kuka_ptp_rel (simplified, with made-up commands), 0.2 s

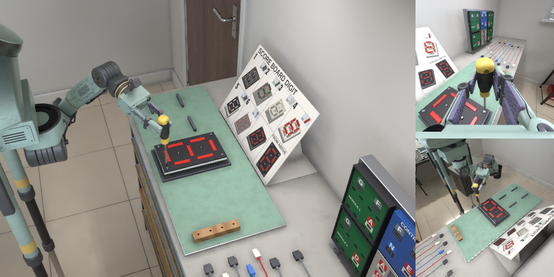R joints -87 63 52 145 69 62 5, 563 -63 228, 47 -83 -32, -87 -49 0, 33. Torso joints 619. Base. Camera 333 -1082 1115, 26 69 -67, 94 -34 0

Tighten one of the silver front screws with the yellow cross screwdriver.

PTP_REL {A1 -0.45, A2 -0.91, A3 0.90, A4 0.12, A5 0.48, A6 0.25, A7 0.80}
GRIP(23.7)
